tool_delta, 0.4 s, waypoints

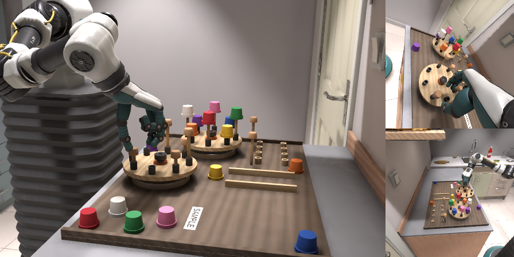R -108 240 768, 1 100 -1, 79 -1 62, 39, tips 15 20 124, 24 74 125, 6 74 125, -10 41 65, -22 39 59. Base. Camera 350, 0 26 96, 100 0 0

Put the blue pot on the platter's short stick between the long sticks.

R464509492501500534501t500500500i500500500m500500500r500499501l500500500 B500500500
